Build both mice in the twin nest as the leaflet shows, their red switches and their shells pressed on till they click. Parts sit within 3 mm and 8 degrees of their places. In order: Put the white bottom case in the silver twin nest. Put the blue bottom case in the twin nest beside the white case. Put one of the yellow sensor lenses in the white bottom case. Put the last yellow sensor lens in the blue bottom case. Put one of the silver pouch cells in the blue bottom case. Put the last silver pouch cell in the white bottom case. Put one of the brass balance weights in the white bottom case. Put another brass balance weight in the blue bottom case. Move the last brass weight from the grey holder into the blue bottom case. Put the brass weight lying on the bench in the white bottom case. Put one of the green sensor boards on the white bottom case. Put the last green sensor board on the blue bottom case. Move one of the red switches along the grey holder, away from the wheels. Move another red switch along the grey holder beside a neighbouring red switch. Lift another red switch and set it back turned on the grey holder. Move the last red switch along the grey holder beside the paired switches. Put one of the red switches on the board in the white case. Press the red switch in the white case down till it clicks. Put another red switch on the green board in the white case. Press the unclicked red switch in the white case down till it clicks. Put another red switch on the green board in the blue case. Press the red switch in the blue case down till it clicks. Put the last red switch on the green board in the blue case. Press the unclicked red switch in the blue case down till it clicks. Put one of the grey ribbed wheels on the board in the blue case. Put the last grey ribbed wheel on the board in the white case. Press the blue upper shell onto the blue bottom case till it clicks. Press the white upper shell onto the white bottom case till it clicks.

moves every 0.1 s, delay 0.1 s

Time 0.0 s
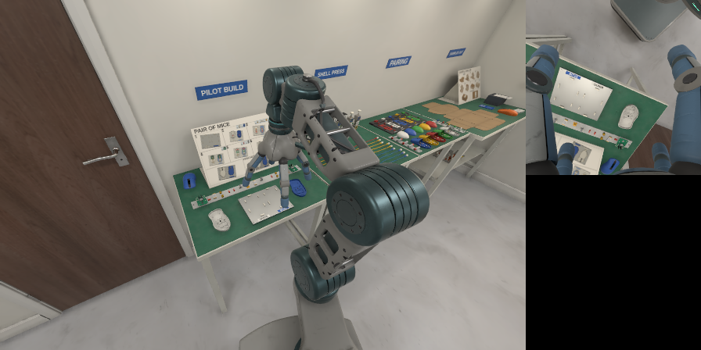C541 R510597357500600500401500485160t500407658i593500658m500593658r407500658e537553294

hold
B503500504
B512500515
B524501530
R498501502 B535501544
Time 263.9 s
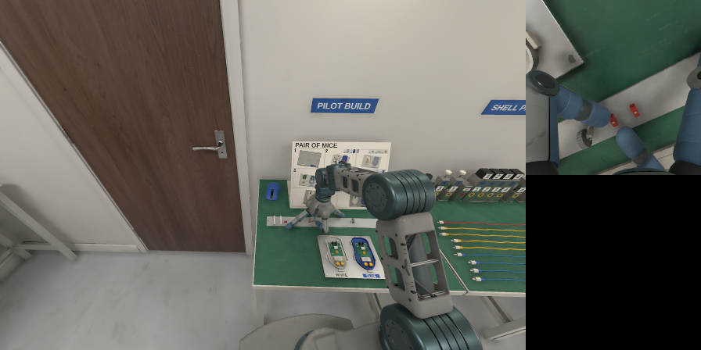C541 R555678378500600500476500597016t500482628i624500638m500517628r376500638e566573318

Rt500505500m500495500
Rt500505500m500495500
Rt500505500m500495500
Rt500501499m500499499r501500501
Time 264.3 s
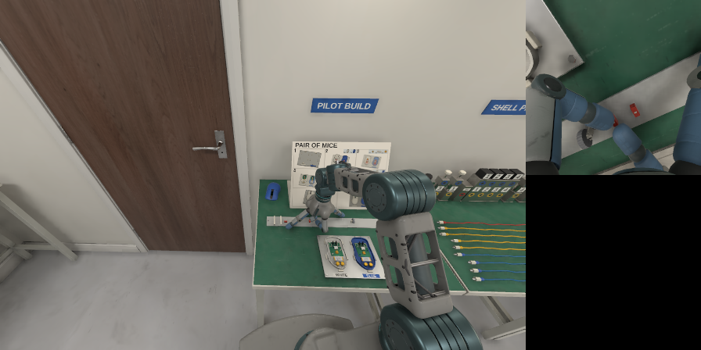C541 R555678378500600500476500597005t500488628i624500638m500512628r375500638e566573318

Rt500501498i498500502m500498497r502500502
Ri497500503r503500503
Rr504500503
Ri497500503
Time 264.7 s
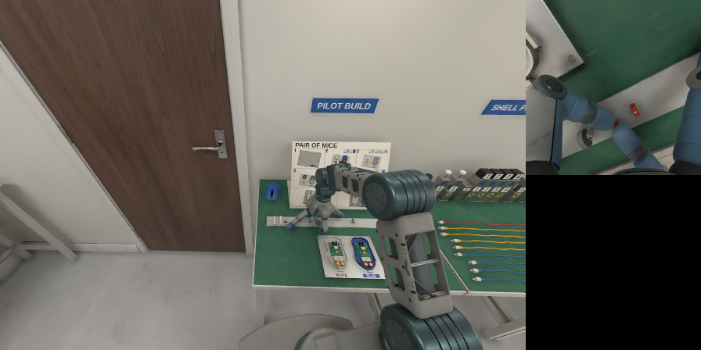C541 R555678378500600500476500597004t500489628i623500639m500512628r377500639e566573318

hold
R500499500r506500505
R500489500500501500500t500501499r504500503
R497479500500503500500m500498499r503500503
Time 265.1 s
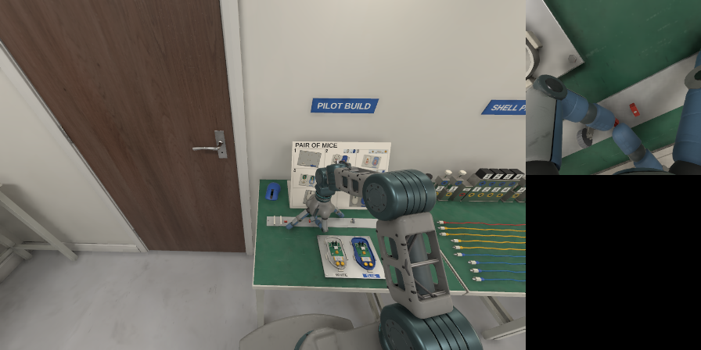C541 R555678378500600500476500597004t500489628i622500640m500512628r379500640e566573318

R486475502500511500500r501500501
R472478504499520500500e490496498
R458487505499530500500i501500499e482502504
R450494506500538500500r499500499
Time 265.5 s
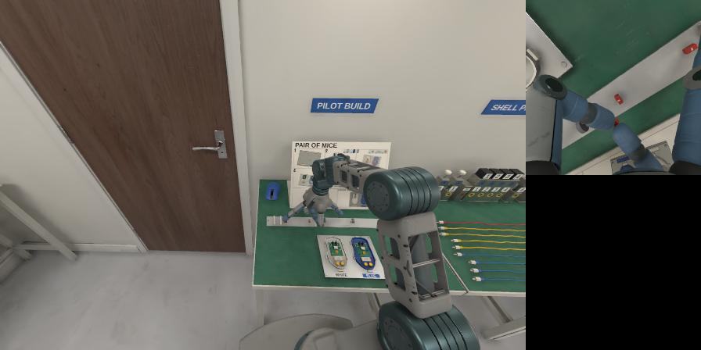C541 R549668378500600500492500600004t500489628i620500642m500512628r382500643e564570316

R447499507500541500500
R449502507500539500500
R457505505500533500500
R467508504500525501500
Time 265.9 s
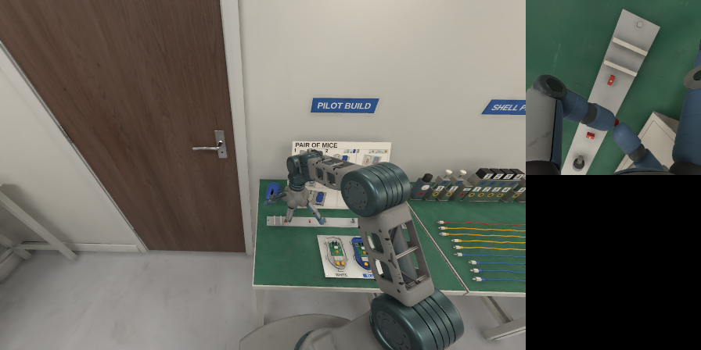C541 R528667381501600500547500588004t500489628i621500641m500512628r381500642e554572321

R481513502500515501500
R491515501501507501500r499500499
R497510500
hold
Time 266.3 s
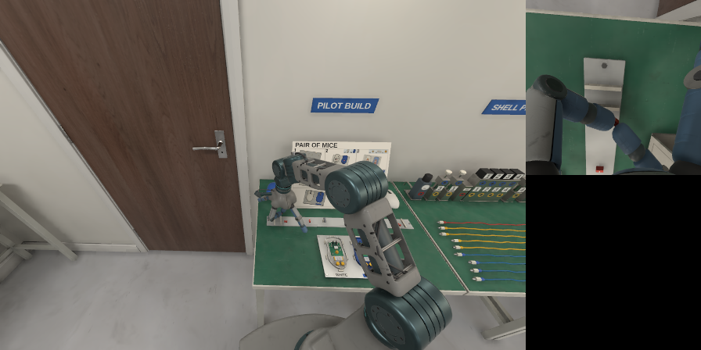C541 R518672382500600500568500573004t500489628i621500641m500512628r381500642e548575325

R501500500500500500500
hold
R500500500
hold
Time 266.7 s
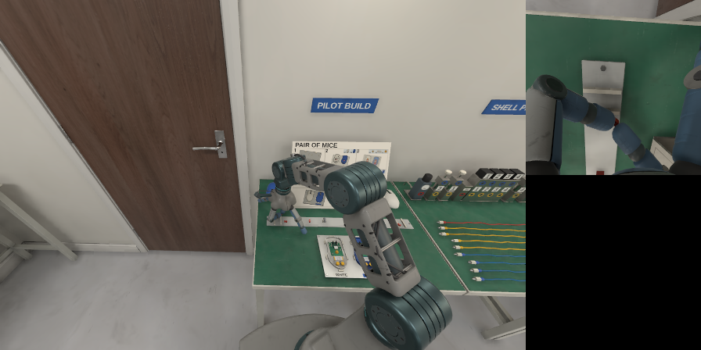C541 R518673382500600500568500573004t500489628i621500641m500512628r380500641e548575325

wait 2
R501501500
R501502500
R501503500
R500504500
R500504500
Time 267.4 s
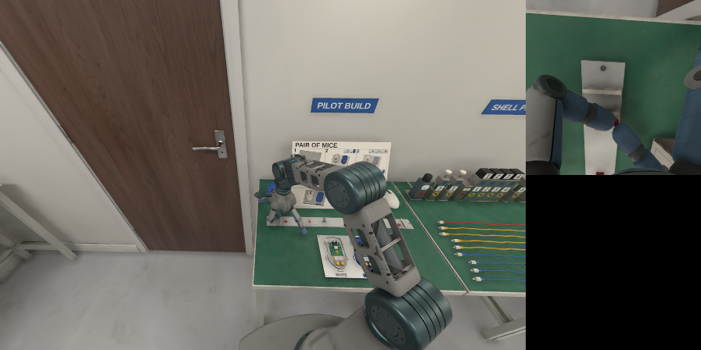C541 R518674382500600500568500573004t500489628i621500641m500512628r380500641e548575326

R500504500
R500504500
R500503500
R500502500
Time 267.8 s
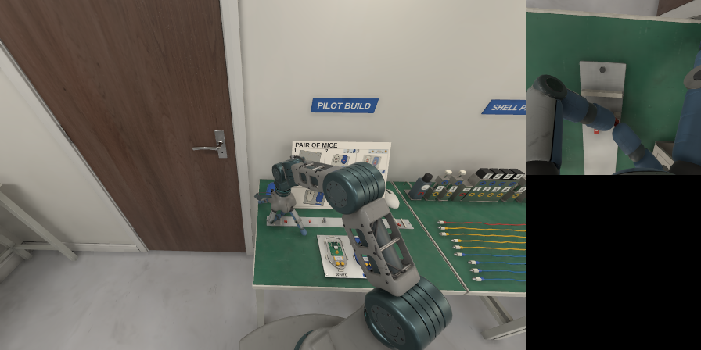C541 R518675382500600500568500573004t500489628i621500641m500512628r380500641e548576326

hold
hold
hold
Rt500500499m500499499
Rt500500499m500501500
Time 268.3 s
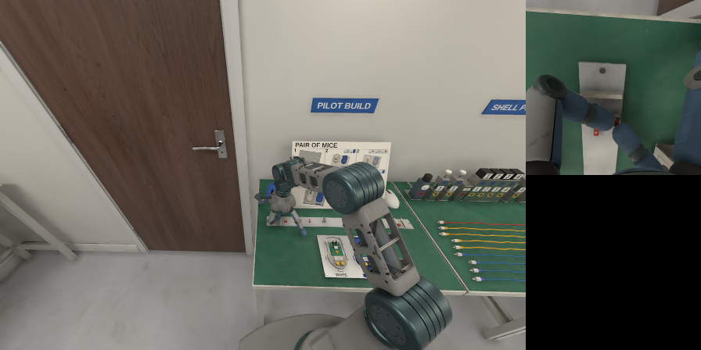C541 R518676382500600500568500573004t500489628i621500641m500512628r380500641e548576326

Rt500498500m500502500
Rt500495501m500505500
Rt500494501i501500499m500505500r498500499
Rt500496500i502500498r497500498
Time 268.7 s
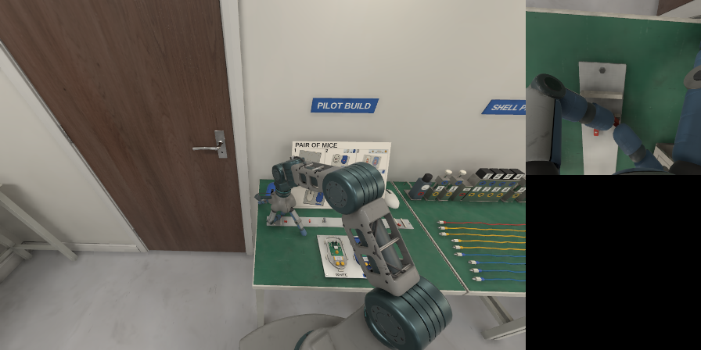C541 R518676382500600500568500573008t500487628i621500641m500514628r380500641e548576326

Rm500502499r497500498
Ri502500498r498500498
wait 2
R501489499500497500500
R503479497500493500500
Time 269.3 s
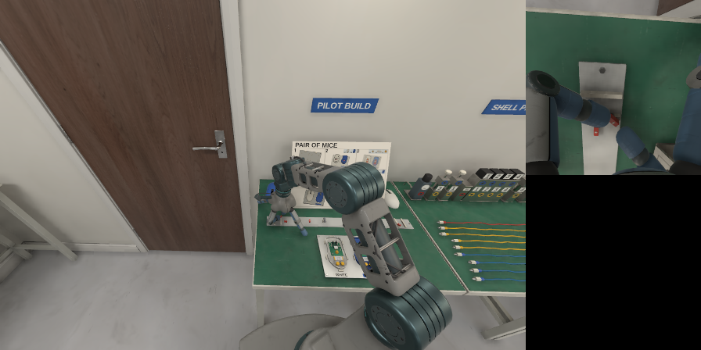C541 R518676382500600500568500573016t500483628i624500639m500518627r376500639e548576326

R508480493500481500500t500502498i499500501m500498498r501500501e508493486
R512488489500470500500t500501500i500500499m500499500r499500499
R512497489500472500500t500501499i499500501m500498499r501500501
R508502492500480500500t500501499i495500504m500498499r504500503
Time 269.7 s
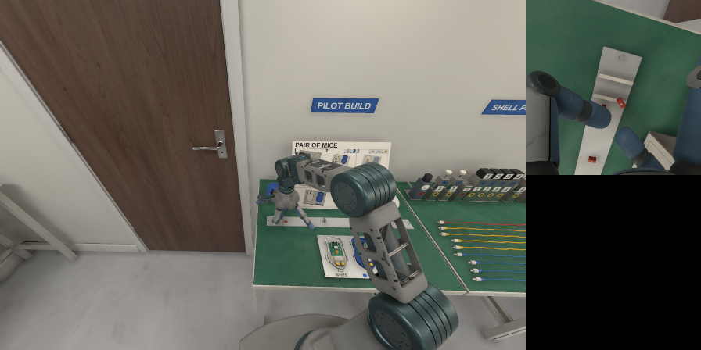C541 R521669380500600501547500589014t500484627i623500639m500517627r377500639e551573321

R503503497499489500500t500500501i501500499m500500501r499500499
Rt500501500i499500500m500499500r501500500
R500500500t500500501i503500497m500500501r497500498
hold
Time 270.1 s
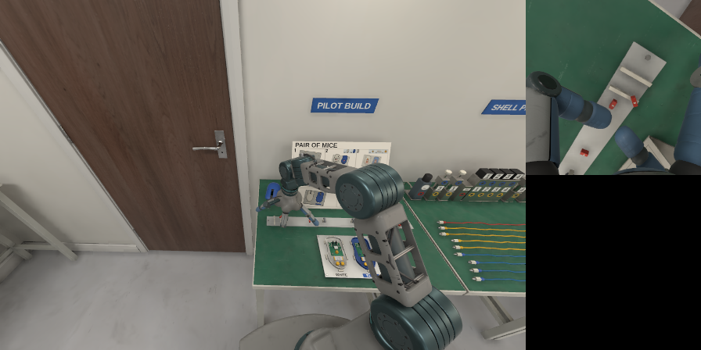C541 R523669378499600500528500596013t500484627i622500640m500516627r378500639e552572320

R500501500i502500499
R500508500500499500500
R500516500
R500517499500499499500
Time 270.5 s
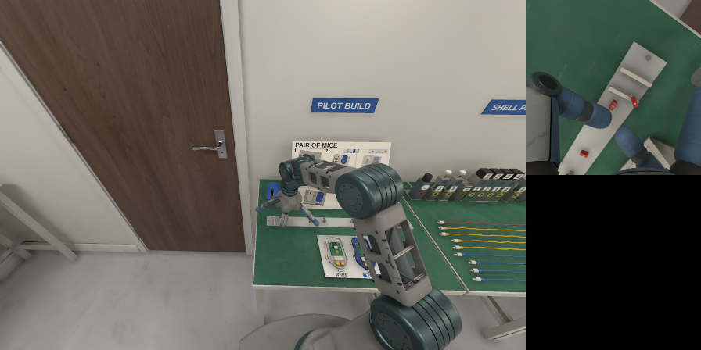C541 R523671378499600500528500596012t500484628i624500638m500516627r376500638e552572320

R500513500501499500500
R500510500
R501508500500500500500
R500504500
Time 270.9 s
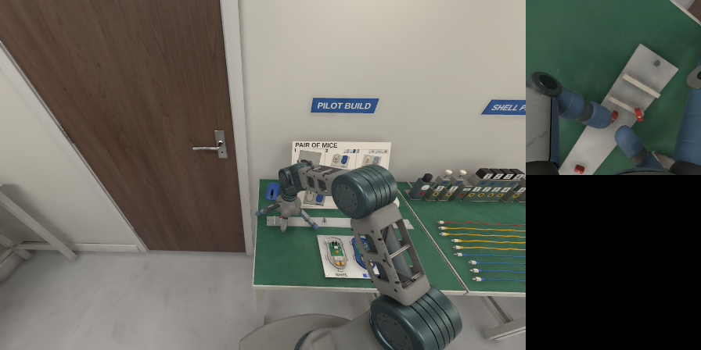C541 R523677377500600500527500596012t500484628i624500638m500516627r376500638e551574322

hold
Rr499500499
Rr501500500
Rt500505500m500495500r501500500
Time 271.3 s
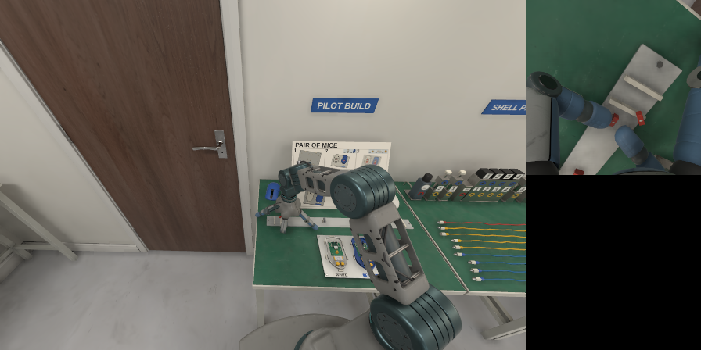C541 R523678377500600500527500596012t500484628i624500638m500516627r375500638e551575322

Rr501500500
Rt500505500m500495500
Rt500505500m500495500r499500500
Rt500505500m500495500
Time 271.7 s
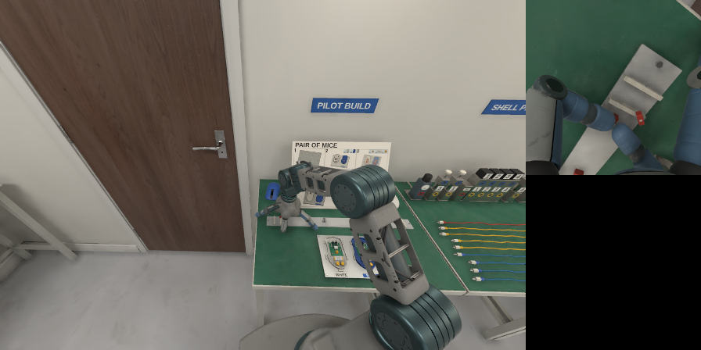C541 R523678377500600500527500596002t500490628i624500638m500511627r377500638e551575322

Rt500500499m500499500
Rt500501499i499500501m500499499r503500503
Ri497500502m500498498
Rt500502499i497500503r504500503
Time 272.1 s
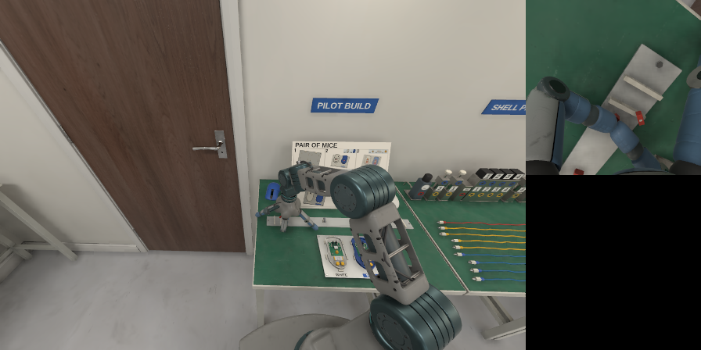C541 R523678377500600500527500596000t500492628i624500639m500509628r376500638e551575322

Ri496500503r503500503
Ri494500505r504500503
R500499500i495500504r506500505
R500492500i495500504r504500504
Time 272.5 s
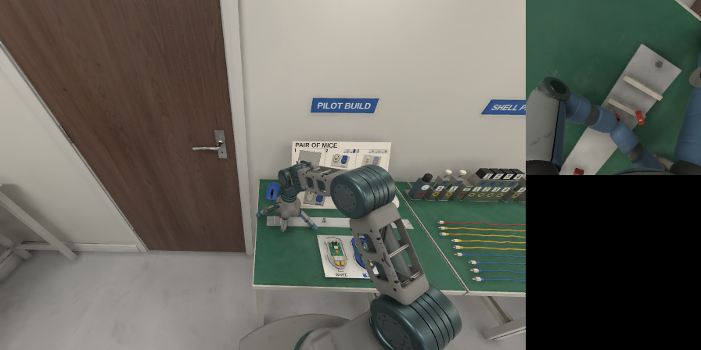C541 R523677377500600500527500596000t500492628i621500641m500509628r378500640e551575322

R500483500500501500500i497500503r504500503
R496479498500510500500t500501499i499500501
R492481496500521500500i501500499m500499499r501500500
R489490495500528500500i502500498r499500499e497498494
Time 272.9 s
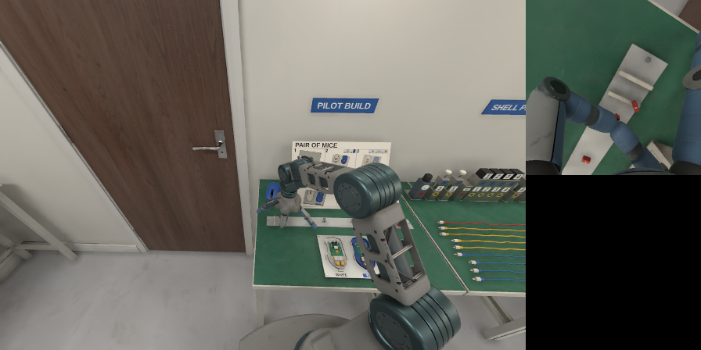C541 R522671377500600500537500593000t500492628i618500644m500509628r383500644e551572320

R488500495500529500500i503500497r498500499e494503499
R493509496499520500500e495505503
R496512499500509500500r499500499e496506503
R499509500i499500501
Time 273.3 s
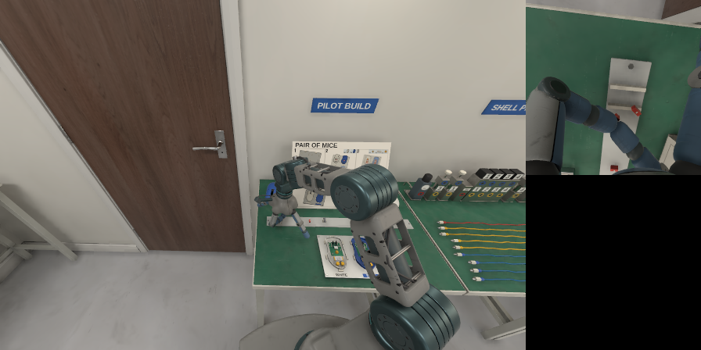C541 R519672375500600500566500575000t500492628i620500641m500509628r381500642e550572319

Ri499500501r499500499
hold
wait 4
R500501500
R500502500
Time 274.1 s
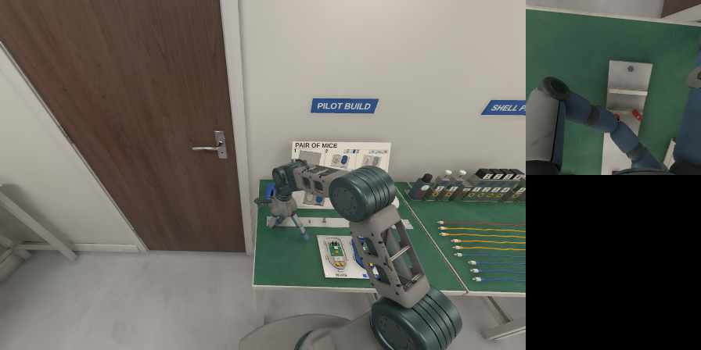C541 R518673375500600500566500575000t500492628i620500642m500509628r380500641e549574320

R500503500
R500504500
R501504500
R500504500
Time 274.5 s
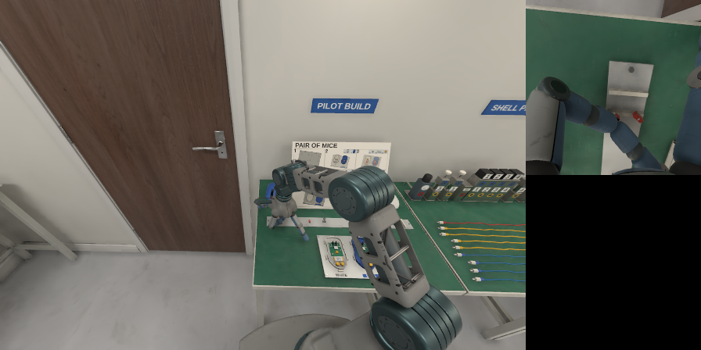C541 R518675375500600500566500575000t500492628i620500642m500509628r380500641e549574320

R500503500
R500503500
R500502500
hold
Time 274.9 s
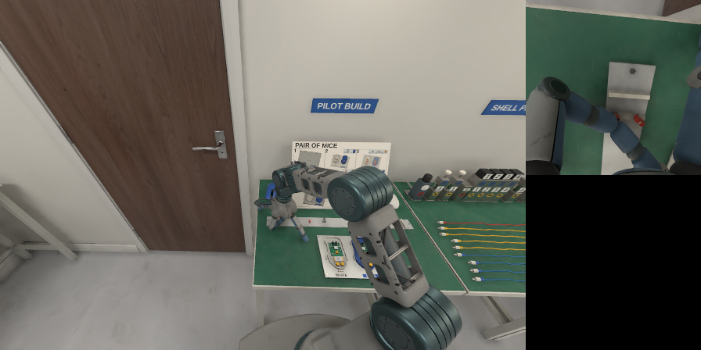C541 R518676375500600500566500575000t500492628i620500642m500509628r380500641e549575321

hold
Ri501500499r499500499
Rt500500499i503500498m500499500r498500498
Rt500494500i503500497m500506500r497500497
Rt500493500i503500497m500507500
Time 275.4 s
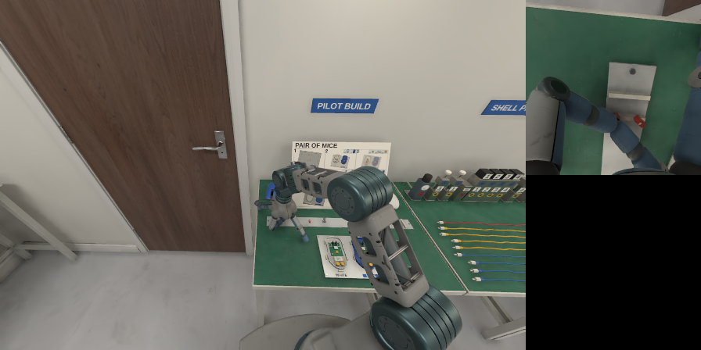C541 R518676375500600500566500575000t500492628i621500641m500509628r379500641e549575321

Rt500494500
Rr499500499
hold
hold
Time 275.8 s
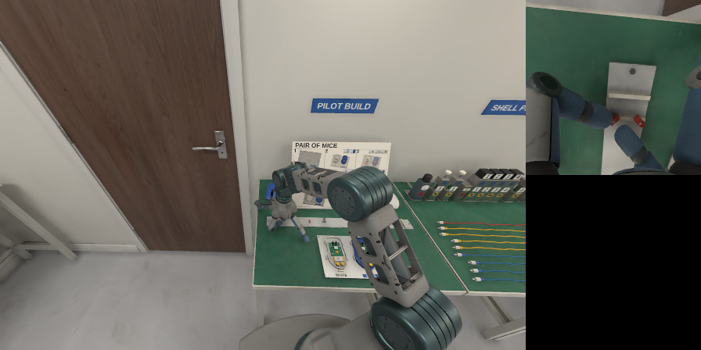C541 R518676375500600500566500575012t500485627i623500639m500515628r377500638e549575321

R502489500
R507480501500498500500
R519478502500494500500
R531482503500489500500t500498500m500502500
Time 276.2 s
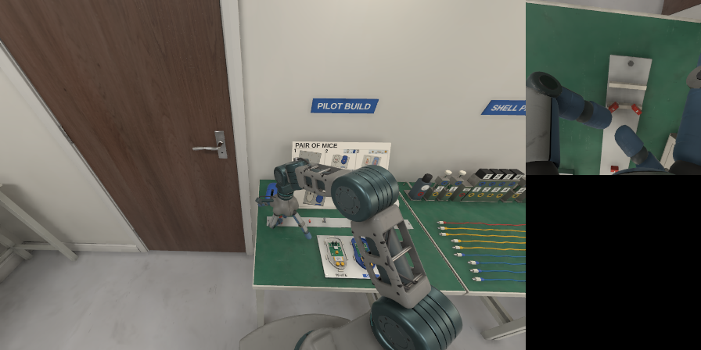C541 R520671375500600501564500577012t500484627i624500639m500516628r376500638e550573319

R542489504499486500500
R548496504499484500500
R545501505500485500500
R538503503500487500500
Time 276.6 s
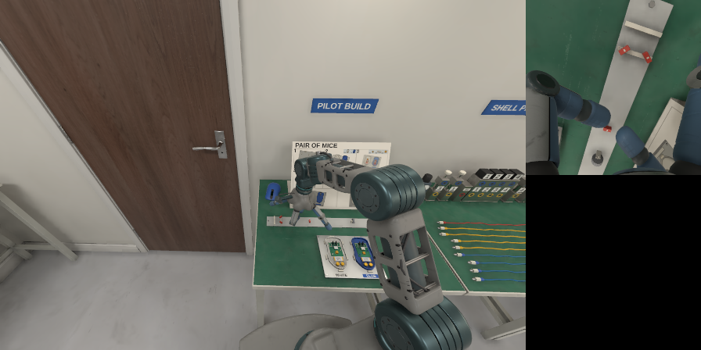C541 R539667377500600500547500588016t500483627i624500639m500517628r376500638e559570316

R526506502500491499500e511504499
R517508502500494499500e507505500
R508505501e503503500
hold
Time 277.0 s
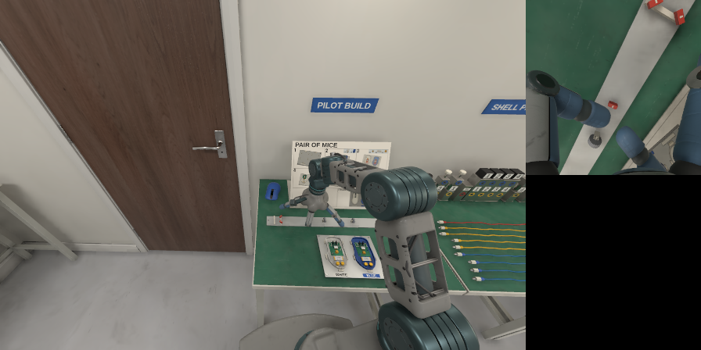C541 R549669378500600500535500594016t500483627i624500639m500518628r376500638e564570316

hold
hold
R499509500
R499517500500499500500
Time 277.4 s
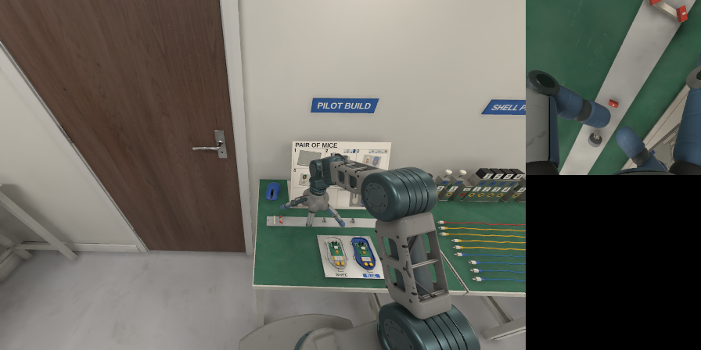C541 R549669378500600500535500594016t500483627i624500639m500518628r376500638e564570316

R500517500
R500512500500499500500
R500510499
R500508500
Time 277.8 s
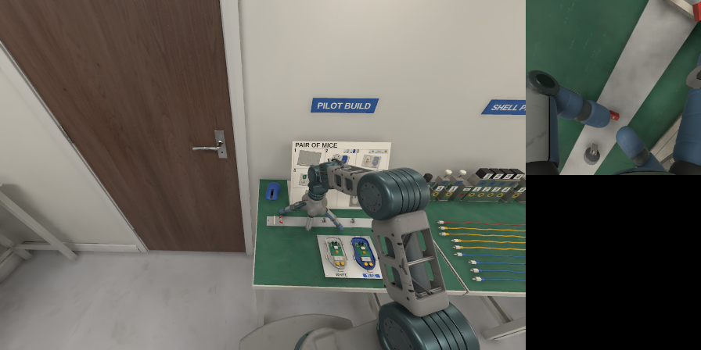C541 R549676378500600500534500594016t500483627i624500639m500518628r376500638e563573319

R500504500
hold
hold
Rt500505500m500495500
hold
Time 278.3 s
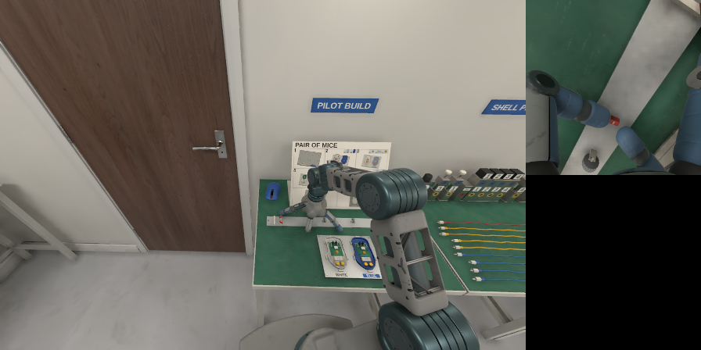C541 R549678378500600500534500594016t500483627i624500638m500517628r376500638e563573319

Rt500505500m500495500
Rt500505500m500495500
Rt500505500m500495500
Rt500500499m500499498
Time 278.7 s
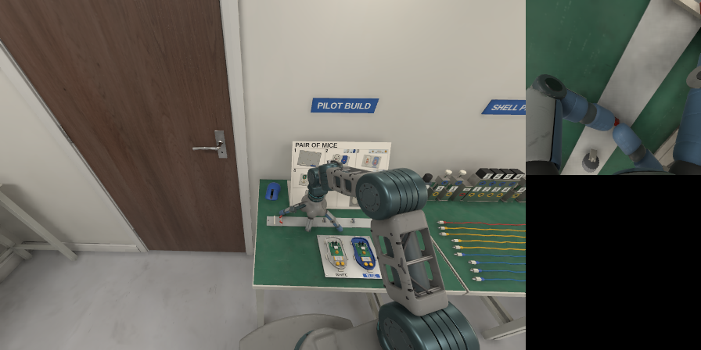C541 R549678378500600500534500594004t500489628i624500638m500512629r376500638e563573319

Rt500500498i498500501m500499497r502500502
Ri497500502
Rt500501499i496500503m500498499r503500503
Ri496500504r504500504
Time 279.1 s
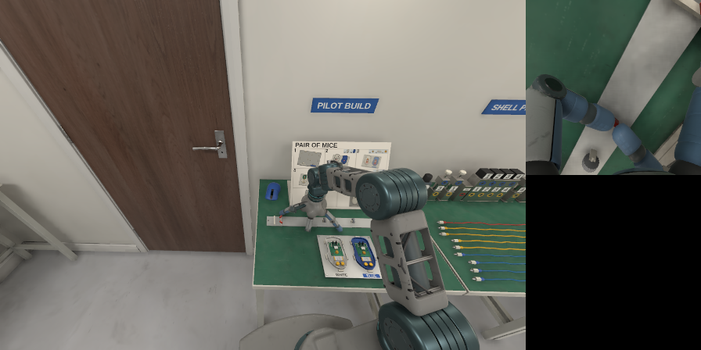C541 R549678378500600500534500594005t500488627i622500639m500512627r377500639e563573319

Ri497500503r505500504
R500499500i495500504r506500505
R499491500i496500503r504500503
R496481501500501500500r504500503
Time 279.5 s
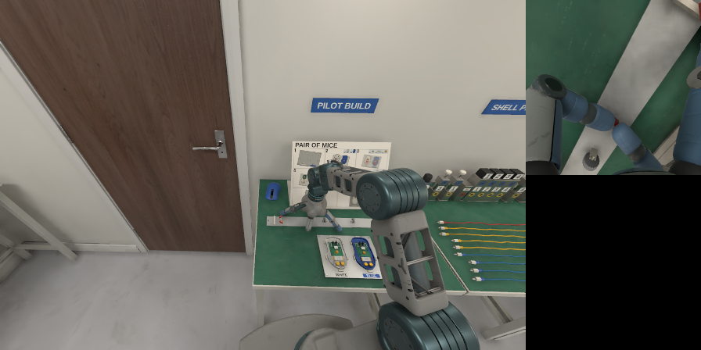C541 R549677378500600500534500594004t500488627i620500642m500512628r380500642e563573319

R485478502501505500500r501500501
R472483504500509500500
R458490506500512500500t500501500i501500500r499500499
R452495506500515500500i501500499r499500499
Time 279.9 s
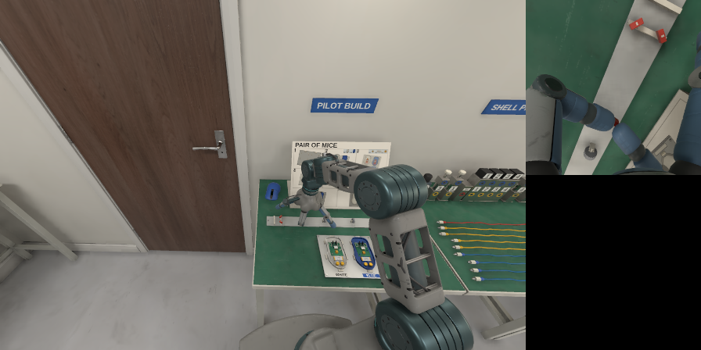C541 R540669379500600500543500590004t500488627i618500643m500512628r382500643e561570318

R450499505500515500500
R451501506500515500500i501500499r499500499
R458504505500513501500i502500498r499500499
R467505504500510501500
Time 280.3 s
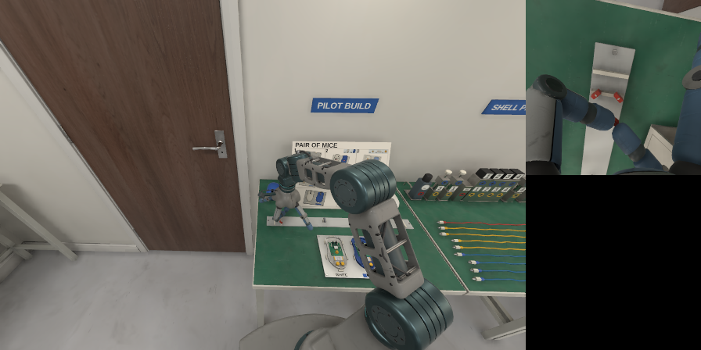C541 R519669382501600500562499579004t500488628i619500642m500512628r381500642e550572323

R480509503500506500500m500499499
R488511502500503500500i501500499
R495508500
hold
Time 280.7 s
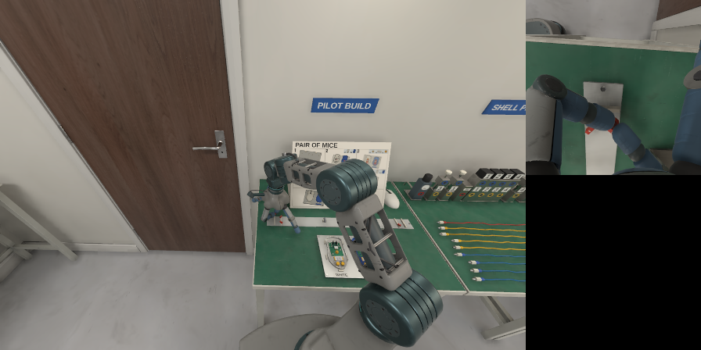C541 R511673382501600500568500573004t500488628i621500641m500512628r381500642e544575327

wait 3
R500500500
hold
R500500500500501500500
hold
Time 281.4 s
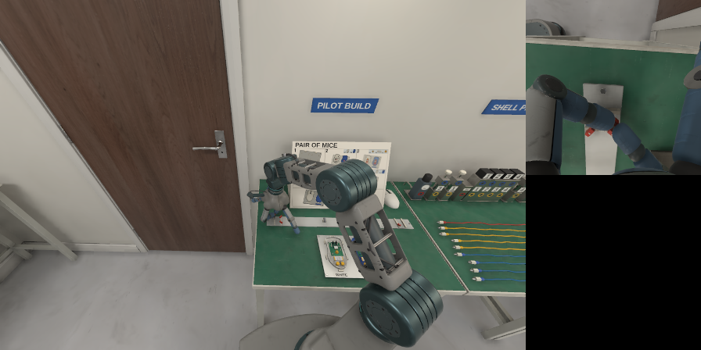C541 R511673382500600500568500573004t500489628i621500641m500512628r381500642e544575327

hold
R500501501
R501501501
R501500501
hold
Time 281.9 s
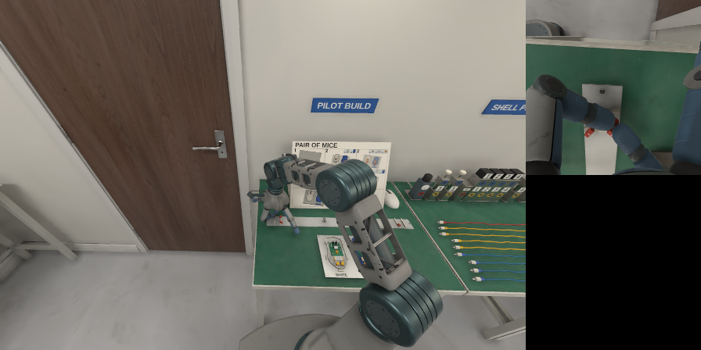C541 R511673383500600500569500573004t500489628i621500641m500512628r381500642e544575327

hold
hold
R500501500
R500502500
R500503500
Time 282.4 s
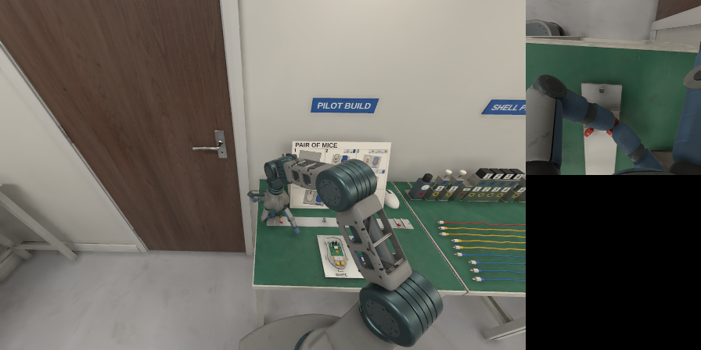C541 R511673383500600500569500573004t500489628i621500641m500512628r381500642e544575327

R500504500
R500504500
R500504500
R500503500
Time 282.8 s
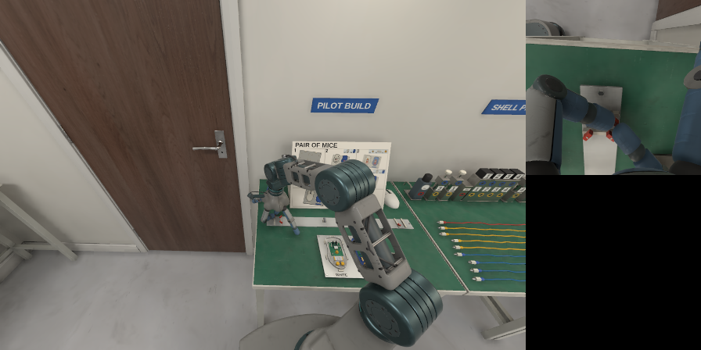C541 R511675383500600500569500573004t500489628i621500641m500512628r381500642e544576328

R500503500
hold
hold
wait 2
Rt500501500m500500501
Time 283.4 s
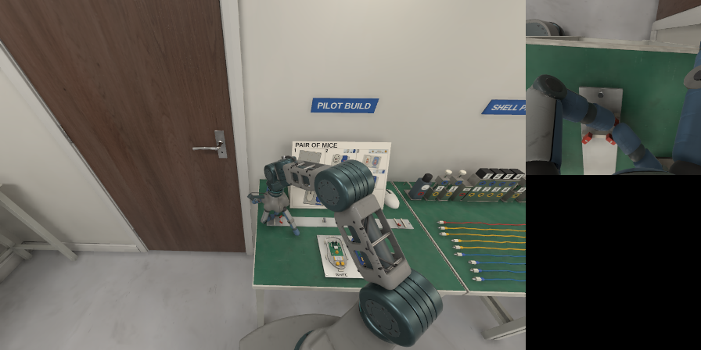C541 R511676383500600500569500573004t500489628i621500641m500512628r381500642e543576328

Rt500498500m500502500
Rt500495500m500505500
Rt500494499i501500499m500506499r499500499
Ri502500498m500504499r497500498
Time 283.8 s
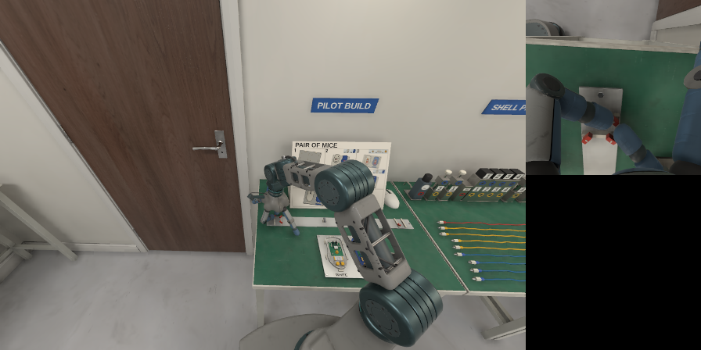C541 R511676383500600500569500573010t500485628i621500641m500515628r381500642e543576328

Rr496500497
Ri502500498
hold
Rr499500499
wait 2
R500489500
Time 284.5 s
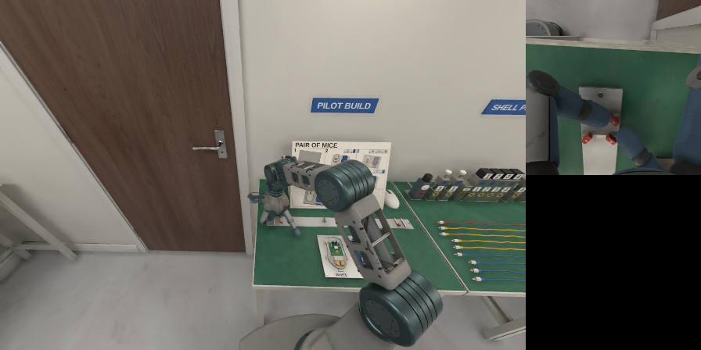C541 R511676383500600500569500573016t500483627i624500639m500518628r376500638e543576328

R500478499
R500470497
R500470494
R499481489
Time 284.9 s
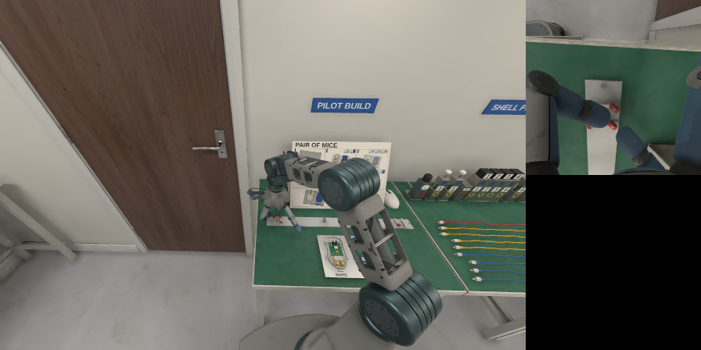C541 R511670382500600500569500573016t500483627i624500639m500518628r376500638e545573326

R499495486
R500501491
hold
Re503508496
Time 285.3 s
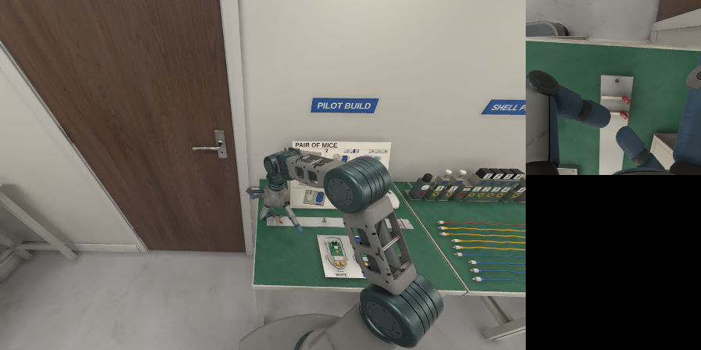C541 R511663378500600500569500573016t500483627i624500639m500518628r376500638e546569322

Re501509498
hold
hold
Rt500500501
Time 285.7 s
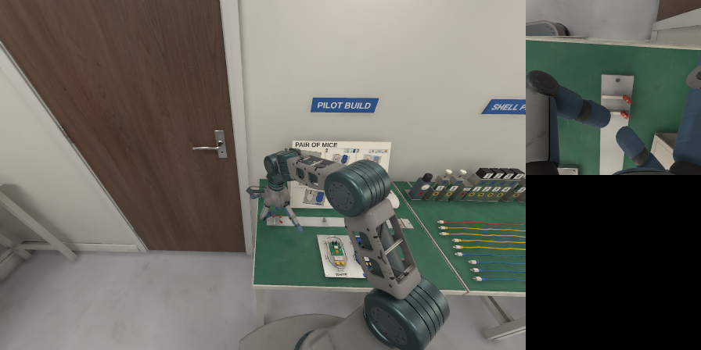C541 R511663378500600500569500573016t500483627i624500639m500518628r376500638e546571321

Rt500493511m500507511
Rt500472527m500530528
Rt500446530m500558531
Rt500438518m500562519
